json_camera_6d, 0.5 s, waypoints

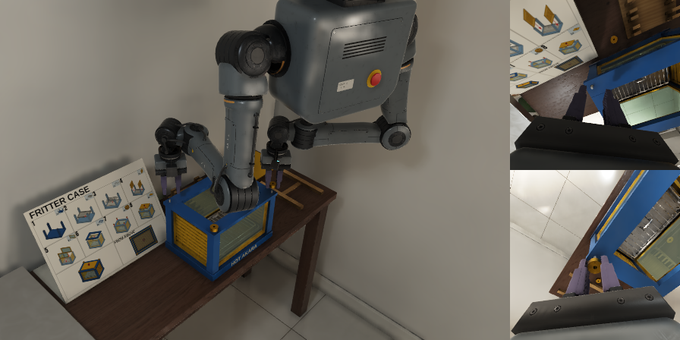R 60 45 1631, -8 82 57, -99 -2 -11, 24. L -268 60 1548, -8 82 56, 97 -7 24, 32. Base. Camera 1195, 7 -82 -57
{"right": {"position": [0.060, 0.045, 1.631], "rotation": [0.076, 0.570, -0.818, -0.994, -0.020, -0.106], "gripper": 0.024}, "left": {"position": [-0.268, 0.060, 1.548], "rotation": [-0.238, -0.565, 0.790, 0.968, -0.075, 0.238], "gripper": 0.032}, "base": [0.000, 0.000, 0.000]}

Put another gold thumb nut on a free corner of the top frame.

{"right": {"position": [0.058, 0.061, 1.642], "rotation": [0.075, 0.568, -0.820, -0.995, -0.016, -0.102], "gripper": 0.014}, "left": {"position": [-0.267, 0.061, 1.547], "rotation": [-0.238, -0.565, 0.790, 0.968, -0.075, 0.238], "gripper": 0.031}, "base": [0.000, 0.001, 0.000]}
